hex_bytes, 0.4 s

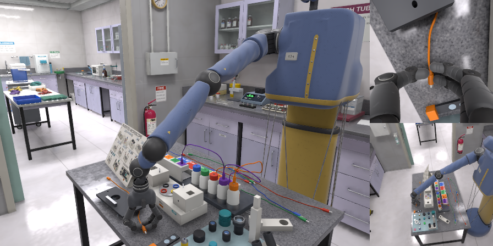R -170 684 878, 1 100 0, 94 0 34, 3, tips 0 -16 158, 15 5 160, -15 14 160. Base. Camera 690, 0 27 96, 100 1 0

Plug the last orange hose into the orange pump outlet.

7FD80A728800800800FFF8007EF80880080D80680080C806800800800
